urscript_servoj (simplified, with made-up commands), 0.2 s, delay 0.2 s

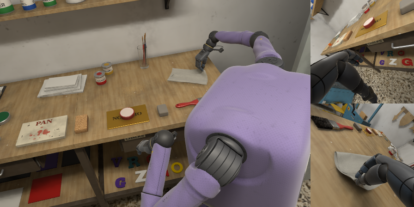R joints 89 72 -96 61 133 -68 -84, 494 -536 46, 1 0 -100, 49 87 0, 0, tips 16 31 108, 26 42 107, 7 42 107. L joints 33 37 -48 139 15 -103 60, 399 162 24, 0 0 -100, -100 0 0, 83, tips 17 11 104, 26 -92 107, 7 -92 107. Torso joints 317. Camera -59 661 881, 48 -60 -64, -82 -56 -9
right: servoj([1.5494, 1.2652, -1.6742, 1.0718, 2.3142, -1.1902, -1.4697])
right: rq_move(255)
right: set_thumb([0.016, 0.031, 0.108])
right: set_index([0.026, 0.042, 0.107])
right: set_middle([0.007, 0.042, 0.107])
left: servoj([0.5843, 0.6451, -0.8409, 2.4235, 0.2690, -1.7959, 1.0473])
left: rq_move(0)
left: set_thumb([0.017, 0.011, 0.104])
left: set_index([0.026, -0.092, 0.107])
left: set_middle([0.007, -0.092, 0.107])
set_torso([0.317])

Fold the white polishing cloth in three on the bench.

right: servoj([1.5584, 1.1970, -1.6437, 1.1494, 2.2662, -1.2273, -1.4618])
right: set_thumb([0.019, 0.059, 0.097])
right: set_index([0.026, 0.028, 0.099])
right: set_middle([0.007, 0.033, 0.103])
